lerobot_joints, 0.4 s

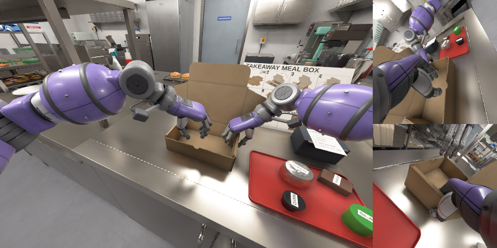R joints 123 36 -97 75 126 -65 -64, 566 -91 928, 0 0 -100, -6 100 0, 14, tips 16 35 121, 20 62 124, 4 67 124, -12 66 122. L joints 114 52 -72 117 92 -58 -9, 486 58 1016, 17 -10 -98, -30 94 -15, 30, tips 15 -24 124, 21 -69 125, 4 -70 126, -12 -70 121. Torso joints 376. Base. Head 13 36. Camera 188 19 1272, 79 18 -58, 22 -98 0
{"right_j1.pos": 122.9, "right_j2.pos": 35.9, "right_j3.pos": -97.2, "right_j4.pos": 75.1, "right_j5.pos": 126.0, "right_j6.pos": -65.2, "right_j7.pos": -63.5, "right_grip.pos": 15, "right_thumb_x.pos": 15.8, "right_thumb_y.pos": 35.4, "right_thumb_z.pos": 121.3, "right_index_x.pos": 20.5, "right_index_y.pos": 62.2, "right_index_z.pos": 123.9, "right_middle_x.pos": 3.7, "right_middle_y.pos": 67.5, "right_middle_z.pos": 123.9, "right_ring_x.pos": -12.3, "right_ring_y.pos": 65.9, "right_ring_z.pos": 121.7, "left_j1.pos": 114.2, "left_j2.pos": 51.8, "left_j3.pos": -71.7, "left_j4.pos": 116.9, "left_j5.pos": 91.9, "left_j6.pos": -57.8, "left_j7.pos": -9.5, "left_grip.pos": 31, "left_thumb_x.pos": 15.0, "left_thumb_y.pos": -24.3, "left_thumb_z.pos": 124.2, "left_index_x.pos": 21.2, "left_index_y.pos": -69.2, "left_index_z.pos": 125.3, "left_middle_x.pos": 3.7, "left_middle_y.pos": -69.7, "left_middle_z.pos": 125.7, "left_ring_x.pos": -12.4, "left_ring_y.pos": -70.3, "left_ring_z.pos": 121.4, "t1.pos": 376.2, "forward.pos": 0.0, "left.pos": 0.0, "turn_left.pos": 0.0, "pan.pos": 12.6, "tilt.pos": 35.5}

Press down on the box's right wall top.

{"right_j1.pos": 123.1, "right_j2.pos": 36.9, "right_j3.pos": -97.2, "right_j4.pos": 75.8, "right_j5.pos": 125.7, "right_j6.pos": -64.8, "right_j7.pos": -62.4, "right_grip.pos": 0, "right_thumb_x.pos": 16.1, "right_thumb_y.pos": 46.1, "right_thumb_z.pos": 118.8, "right_index_x.pos": 20.9, "right_index_y.pos": 51.6, "right_index_z.pos": 121.2, "right_middle_x.pos": 4.2, "right_middle_y.pos": 61.4, "right_middle_z.pos": 122.8, "right_ring_x.pos": -12.3, "right_ring_y.pos": 61.2, "right_ring_z.pos": 121.7, "left_j1.pos": 114.2, "left_j2.pos": 51.8, "left_j3.pos": -71.7, "left_j4.pos": 116.9, "left_j5.pos": 91.9, "left_j6.pos": -57.8, "left_j7.pos": -9.4, "left_grip.pos": 31, "left_thumb_x.pos": 14.6, "left_thumb_y.pos": -24.2, "left_thumb_z.pos": 124.1, "left_index_x.pos": 21.2, "left_index_y.pos": -68.5, "left_index_z.pos": 125.5, "left_middle_x.pos": 3.7, "left_middle_y.pos": -69.6, "left_middle_z.pos": 125.7, "left_ring_x.pos": -12.5, "left_ring_y.pos": -70.6, "left_ring_z.pos": 120.8, "t1.pos": 376.2, "forward.pos": 0.0, "left.pos": 0.0, "turn_left.pos": 0.0, "pan.pos": 12.6, "tilt.pos": 35.5}
